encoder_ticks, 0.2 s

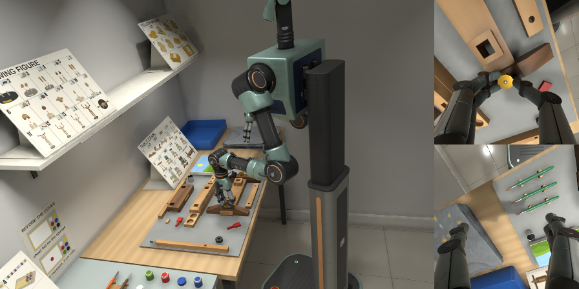R joints 5 0 107 0 -112 -90, 433 -238 162, 0 0 -100, 0 100 0, 126, tips 0 -75 146, 12 74 147, -12 74 147. L joints -29 7 119 6 -90 -7, 256 259 64, 0 0 -100, -99 17 0, 18, tips 0 18 145, 12 -18 146, -12 -16 147. Torso joints 874. Base. Camera -673 1231 992, 63 -66 -42, -76 -63 -15
2106,2048,3263,2047,774,1023,126,0,-75,146,12,74,147,-12,74,147,1715,2123,3401,2116,1029,1971,18,0,18,145,12,-18,146,-12,-16,147,874,0,0,2048

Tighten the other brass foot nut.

2105,2049,3265,2048,774,1024,126,0,-75,146,12,74,147,-12,74,147,1715,2121,3402,2113,1029,1633,3,0,9,142,12,-11,145,-12,-9,144,874,0,0,2048
